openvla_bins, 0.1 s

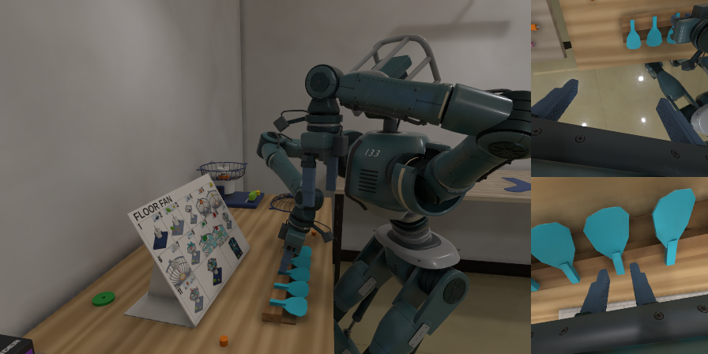R 54 249 907, -30 91 27, -17 23 -96, 30. L 110 30 635, 0 97 24, 51 -20 84, 110. Base. Camera 507, 0 -97 -23

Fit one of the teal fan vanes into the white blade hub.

128 132 129 128 128 128 69 128 128 128 128 128 128 255 128 128 128
